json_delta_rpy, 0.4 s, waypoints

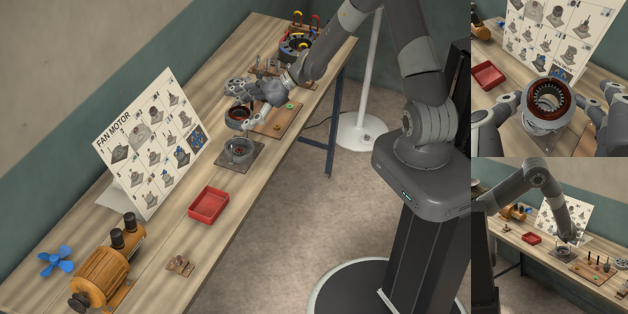R 344 -518 159, 79 -20 -58, -24 -97 1, 86, tips 0 -57 176, 30 95 177, 0 52 178, -30 97 176. Base. Camera 1038 910 1442, -31 -66 -68, -90 43 -1

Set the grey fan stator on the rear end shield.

{"arm": {"position": {"x": 4.6, "y": 17.4, "z": -14.2}, "rotation": {"roll": 0.1, "pitch": 0.1, "yaw": 3.3}, "grip": 0.47, "thumb": {"thumb_x": 0.0, "thumb_y": 40.3, "thumb_z": -8.1}, "index": {"index_x": 0.0, "index_y": -0.1, "index_z": 0.1}, "middle": {"middle_x": 0.0, "middle_y": -58.0, "middle_z": -19.9}, "ring": {"ring_x": 0.0, "ring_y": 0.3, "ring_z": -0.2}}, "base": {"forward": -0.2, "left": 0.0, "turn_left": 0.0}}
